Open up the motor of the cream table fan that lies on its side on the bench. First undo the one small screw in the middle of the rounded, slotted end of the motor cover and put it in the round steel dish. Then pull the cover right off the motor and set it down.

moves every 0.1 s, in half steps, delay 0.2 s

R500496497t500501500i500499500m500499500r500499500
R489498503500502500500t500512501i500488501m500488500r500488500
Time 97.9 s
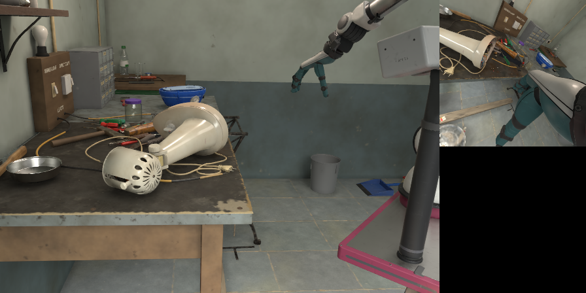C517 R576550577500600500425500566096t515488623i521606624m504606625r487607622e644457487

R471502516500504500500t500512501i500486501
R446506534499506501500t500514501i500487500m500488500r500489500
R421508549499510504500t500512500i500490500m500488500r500488500
R401512561499512504500t500507500i500497500m500498500r500493500
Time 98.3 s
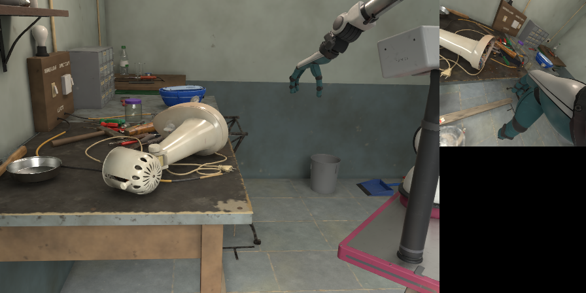C517 R570551581500600499426500568077t515501624i521591625m504594625r488594622e639457492

R394514565499514504500t501522499i500488500m500494500r500494500
R392514568499514504500t500506500i500496500m500498500
R392512568499514504500t501519497i500488499m500491499
R394512565500514506500t500491500i500504500m500498500
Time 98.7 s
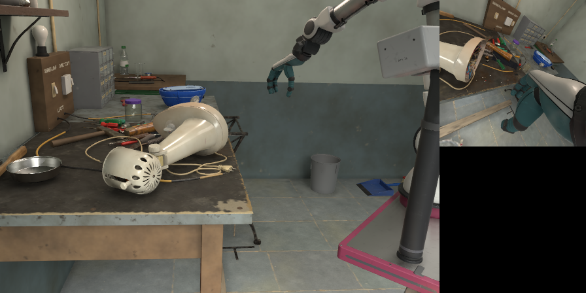C517 R551554593498600497432500574053t515517624i521582625m504587625r488586622e627460504

R396512564500514506500
R415508552500512506500t499487501
R439506539500508503500
R468500519500504503500
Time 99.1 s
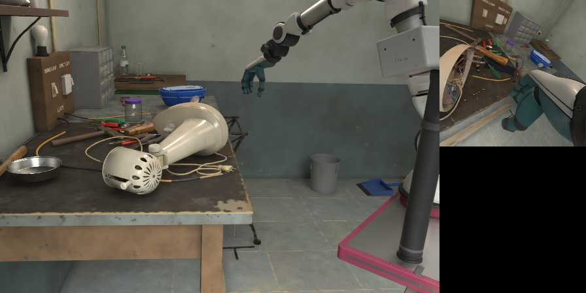C517 R529557606495600496440500580057t515512624i521583625m504584625r488585622e608468517

R486498506
hold
hold
hold
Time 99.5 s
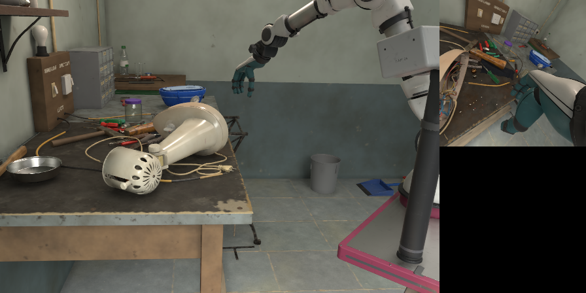C517 R522558610493600496442499581060t515510624i521584625m504584625r488585622e600472522

hold
hold
R503494494
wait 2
R501496499
hold
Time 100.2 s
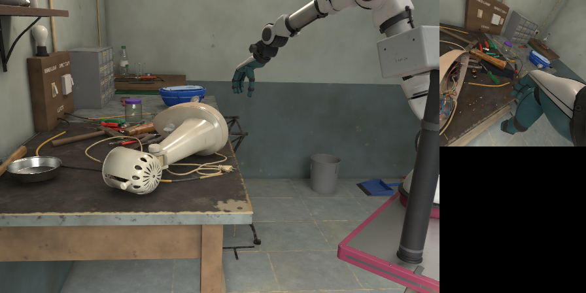C517 R522557610493600496442499581060t515510624i521584625m504584625r488585622e601472521

R497498500t500506500i500495500m500495500r500494500
R483506506500504500500r500490500
R465516517499510501500i500495500m500495500r500495500
R442528533497516506500t500504500i500495500m500495500r500495500
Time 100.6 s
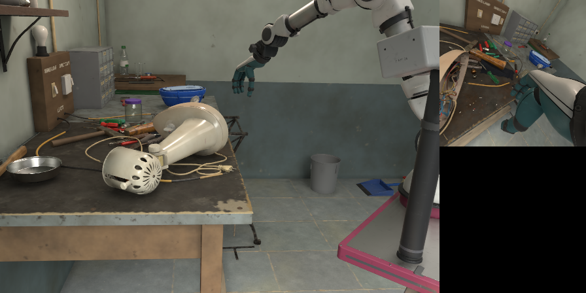C517 R522557611493600496442499582055t515512624i521582625m504582625r488582622e601472521

R424536546497522506500t500504500i500495500m500495500
R408548554496524507500t500504500
R404552555497524509500t500508499i500495499m500497499
R411552554499522507500t500500499i500499500m500499500
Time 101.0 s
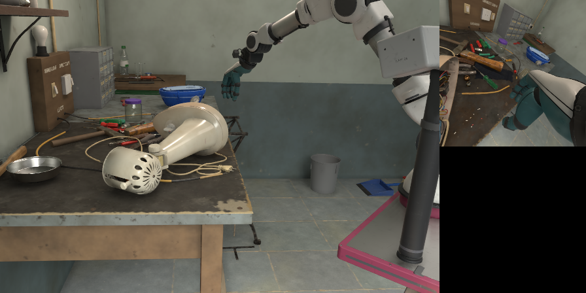C517 R506566620489599494455500589042t515518624i521575625m504575625r488575622e583485528

R414550548497518506500t500499500
R425550542499512504500
R439548536
R453538527
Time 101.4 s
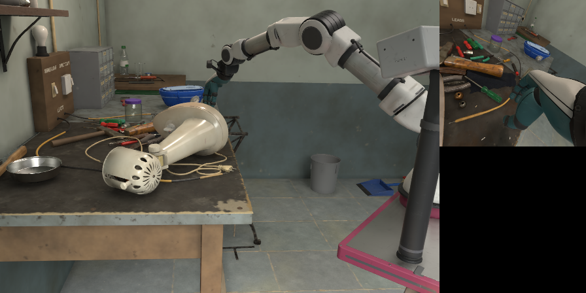C517 R488577630484599493467501594040t515519624i521574625m504574625r488575622e568507536

R467530518
R482514508
R493502502
hold
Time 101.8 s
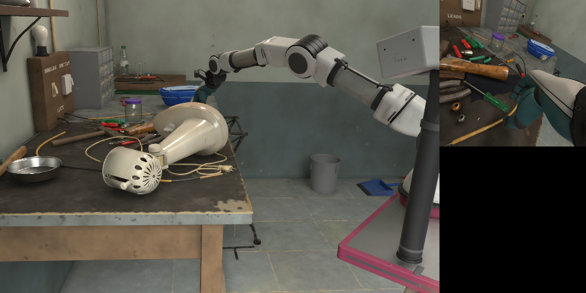C517 R480584635484599494467500594040t515519624i521574625m504574625r488575622e564518541

hold
hold
hold
R492510503503502500500
R482524510506504503500
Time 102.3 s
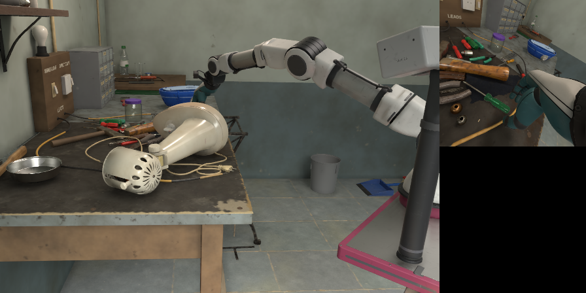C517 R479584635484598494467500594040t515519624i521574625m504574625r488575622e563520542

R472540515509504503500
R468546519509504503500
R467552518509504503500
R474546516507504504500
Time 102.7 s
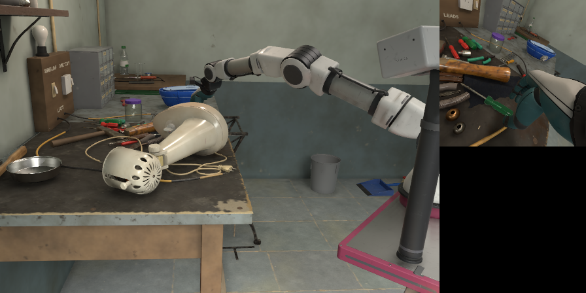C517 R475591638482598499469496595040t515519624i521574625m504574625r488575622e561526543

R480534509506502503500
R490522505
R494514500
R497516500
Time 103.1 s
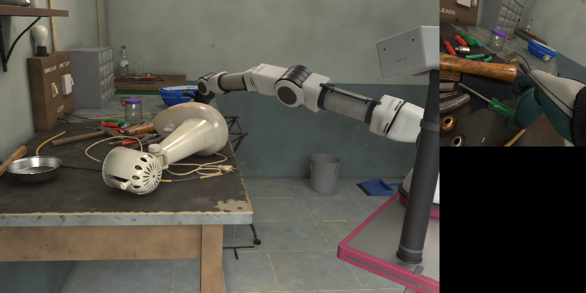C517 R470600641481598503471491595040t515519624i521574625m504574625r488575622e558541546

R499510499
hold
hold
hold
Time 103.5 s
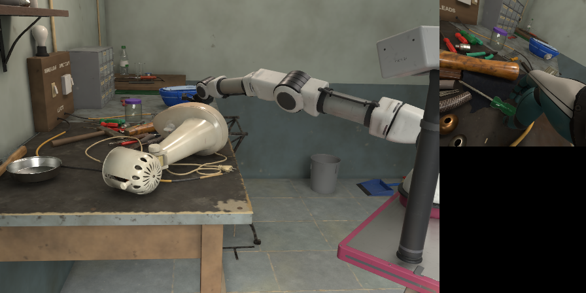C517 R469603642481598503472491595040t515519624i521574625m504574625r488575622e558545548

R501498499
R501502499
R501506499
R501504496
R501504496
R501502496
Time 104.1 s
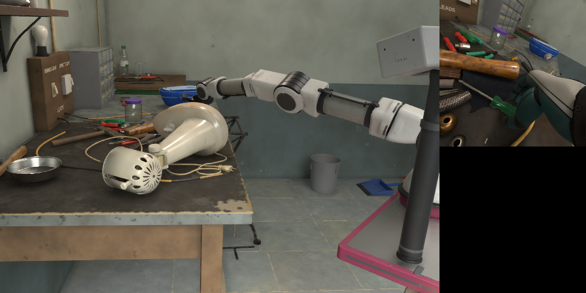C517 R469604642481598503472491595040t515519624i521574625m504574625r488575622e558546548

R501504499
R501502499
R501504499
R500504497
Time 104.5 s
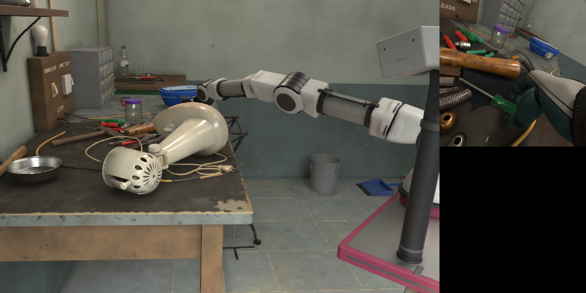C517 R469606642481598503471491595040t515519624i521574625m504574625r488575622e558546548

hold
R503500497
hold
hold
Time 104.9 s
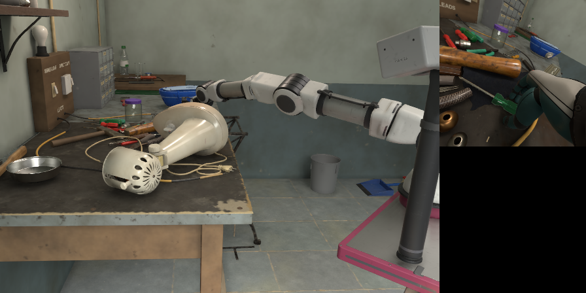C517 R469607642481598503471491595040t515519624i521574625m504574625r488575622e558547548

hold
Rt500505500i500495500m500495500r500494500
R500502497
R500504497i500495500m500495500r500494500
Rt500504500i500495500m500495500r500494500
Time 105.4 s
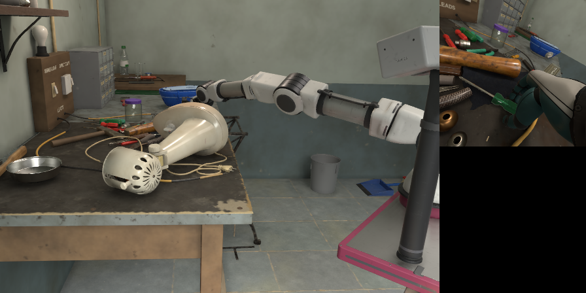C517 R469607642481598503471491595034t515521624i521570625m504570625r488570622e558547548

Rt500504500i500495500m500495500r500494500
Rt500505500i500494500m500495500r500494500
Rt500506500i500499500m500495500r500494500
Rt500506500m500495500r500494500
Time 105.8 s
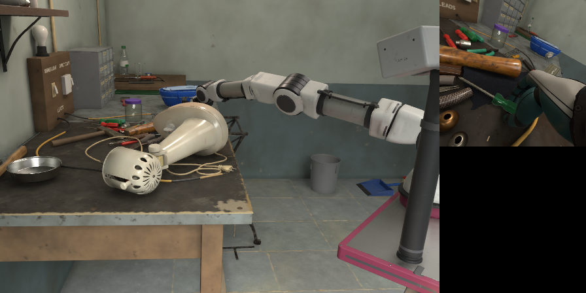C517 R469607642481598503471492595027t515523625i521565626m504564625r488563622e558547548

Rt500507500m500494500r500494500
Rt500502500m500494500r500499499
R503502500t501513497i500494498m500497498r500497499
R507486501t502530490i499484495m500494496r500496498
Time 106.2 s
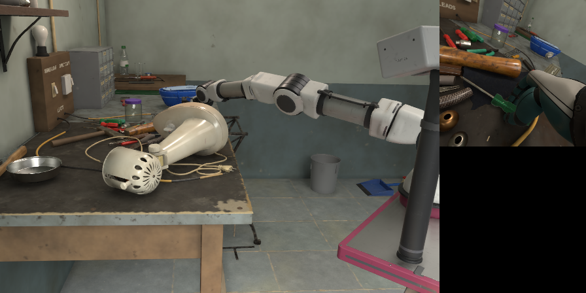C517 R469607642481598503471492595023t515525625i521565626m504560626r487558622e558547548

R513464501t504543480i499477491m501489494r501495498
R518438498t503538482m501488494r501494498
R524422492t502528488i499480492m501490495r501496499
R533408485t501525490
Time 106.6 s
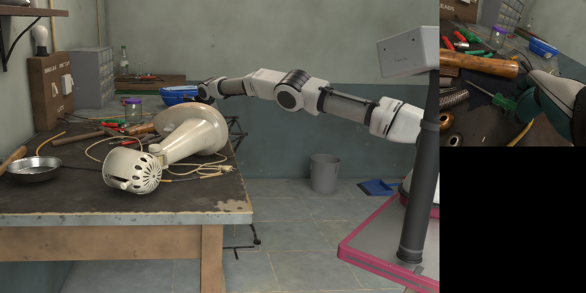C517 R471601642481598503471491595015t516532623i521564625m504559625r488556621e558541547

R540396475
R540398472t502530487i500478492m500489495r500498499
R539408473t502534484i500476490m500488494e517422464
R532426481t503537481i500474488m500487493
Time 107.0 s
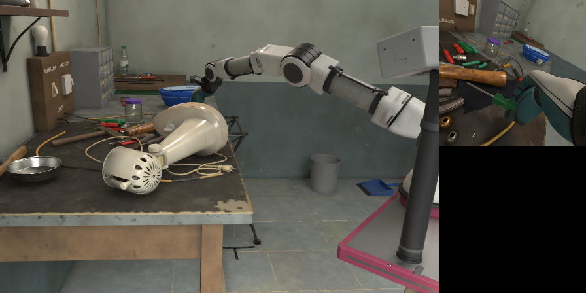C517 R477584639480598503471491595015t516532624i519563625m504559625r488554621e561525542

R521446484i502473488
R514468491r500498499
Rt504535482i496474488m502488494r500496498
hold
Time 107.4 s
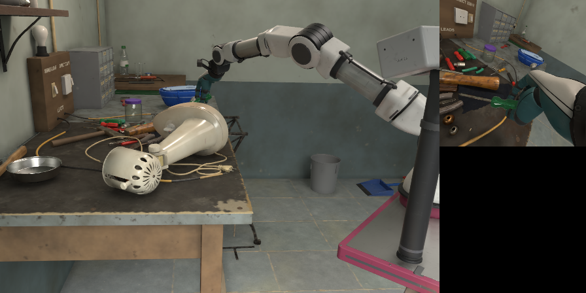C517 R483570636480598503472491595012t514534623i520564625m502558624r488554621e565510535

Ri500472487r500499500
R504492496
R515478487496504502500
R532460475490506505500t505534483i496474488r500501500
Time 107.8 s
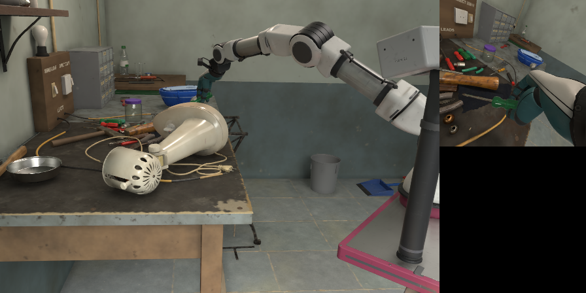C517 R483570636481598503472491595012t514534623i522563625m504558625r487553620e565510535

R554436457485510508500
R570420443478514509500t506534483r501499499
R570416434476516511500t507534483m501487493r501495498
R563426433476514511500
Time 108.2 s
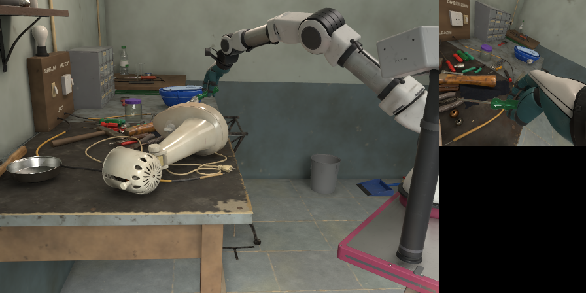C517 R492561629477597496477498597012t513534623i525562625m504559625r487555621e570500531

R553436421475514509500
R541446410473516511500t507534483i495474488r500498499
R528454392472518512500
R519466381471518511500i496473487r500499500
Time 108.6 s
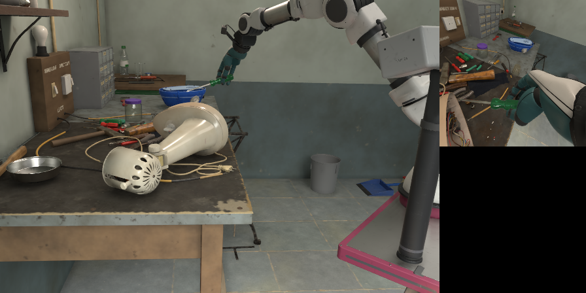C517 R504547614468593482488514598012t514534623i525562625m505559625r488553620e582483522

R506476360466520512500
R497484352465520514500t507534483r500501501
R491492352468520514500r500503501
R489494355469520512500
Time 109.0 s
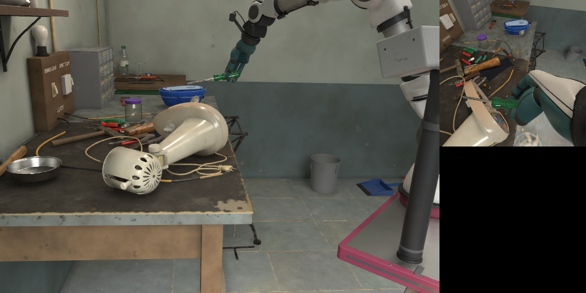C517 R506541587456584468499535594012t514534623i521563625m505558624r488552620e593472508

R486496360471518511500
R488496370472516512500m500489494r500498499
R490498400478512509500
R495498432486508506500
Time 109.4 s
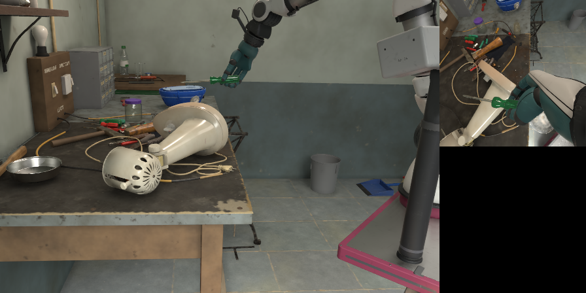C517 R504540557443571458507555583012t515534623i521563625m505558624r488555621e604465497

R498498465493504502500
R500496486
hold
hold
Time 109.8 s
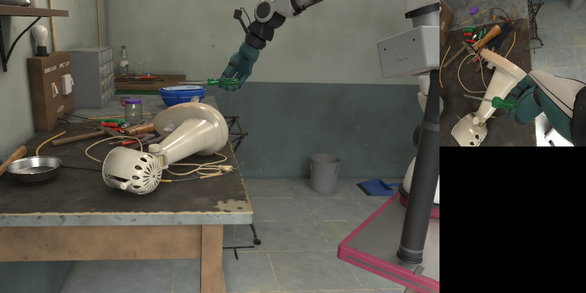C517 R503540545438565456510562578012t515534623i521564625m504558624r488553620e610462493

R502504477494502503500
R500514450489506506500
R498528418480512509500
R498538397475516512500
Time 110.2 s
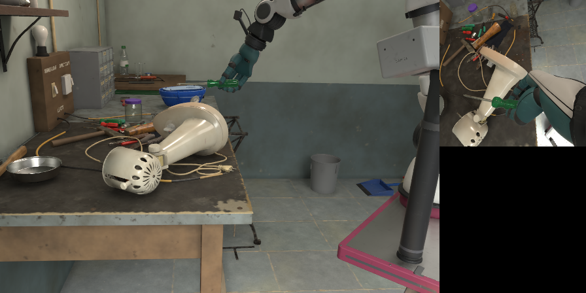C517 R503541542437563454510565576012t515534623i521564625m504558624r488553620e610462493

R498544377471520514500
R498544371468520514500
R499544373468520514500
R499546370468520514500
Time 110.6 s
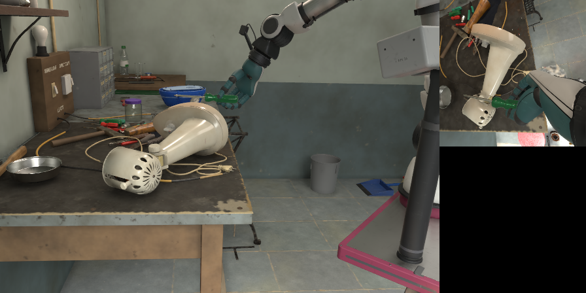C517 R501550517425546452512580558012t515534623i521564625m504558624r488553620e616460489

R498544374469518515500
R498542380471518514500
R500536401476516511500t506533484i499471486m501489495
R499528417480512509500
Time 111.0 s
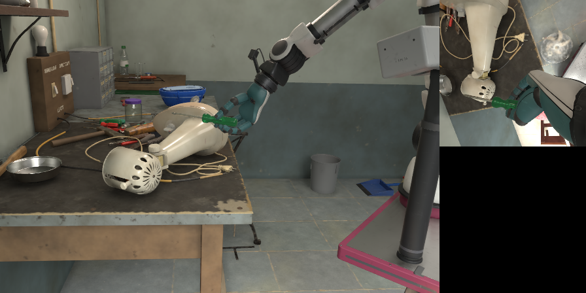C517 R501558494416529455510591540012t515534623i521564625m504558624r488553620e617460487

R499524431482510508500e480506484
R501522435483510506500t506532485i498472487m501490495e478506468
R501520441486508506500t505525490i498476489m501492496r500501500e479508461
R499514455489508506500i498475489
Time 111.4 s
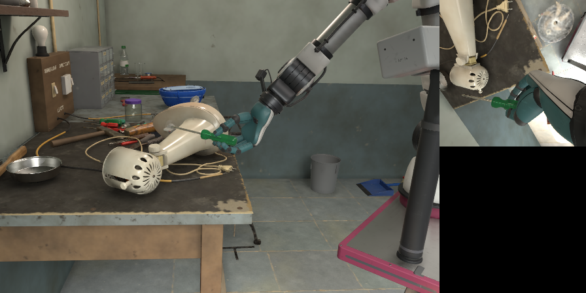C517 R500565476410517460508597524012t515534623i522563625m504557625r488553620e613461483

R499506477t505530486i499473487m501491495r501500500
Rt505534483i500471486m501490495r501497499
Rm501491495
Rt504534484
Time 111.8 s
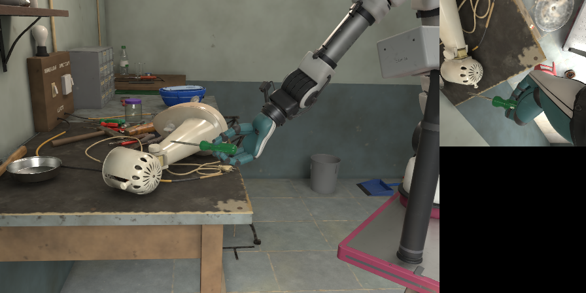C517 R500567470408513462506598519012t516533623i520563625m504556624r488553620e611462479

R499504499r499501500
R496524502501500501500
R490546507503502503500
R485568510504504504500
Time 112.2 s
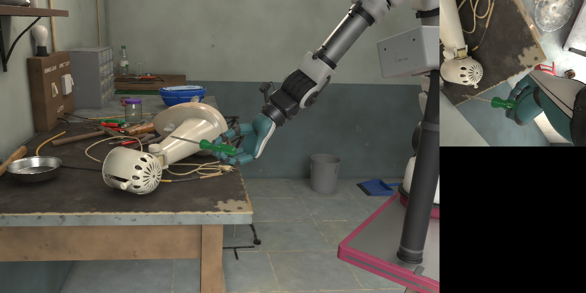C517 R500568470408513462506598519012t515533623i522563625m504557624r488552620e610462479

R482582513504504507500
R481588515504504507500
R482578516506504505500
R488552510
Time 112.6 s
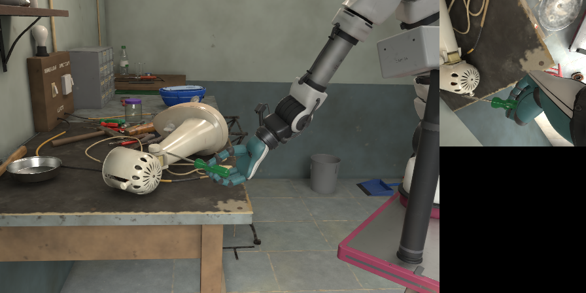C517 R496583473407511465503598521012t515533623i522563625m504557624r488552620e596469470

R490532507501502501500t506532485r501499500
R490522505m500491495
R490518505t506533484i497471485m500490495
R497508503
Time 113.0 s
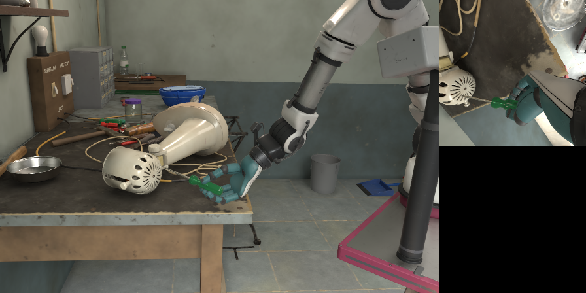C517 R493594475406509466501597523012t515533623i522563625m504557624r488552620e583478463

R501502501t506534484
hold
hold
R500496500492498503500t505531486i497474488m501491496
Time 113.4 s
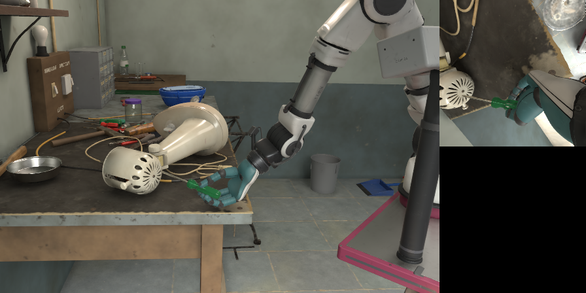C517 R492596476406510466502597523012t515533623i522563625m504557624r488552620e580480463

R499496501482498505500t505526489i497477489m501493496r499500500
R499498504478498506500t504523491i497478490m501494497r500501500
R499500504476496508500t504520493i499480492m501495498r500502501
R499500504476496508500t501518494i503482493m500498499r500502501
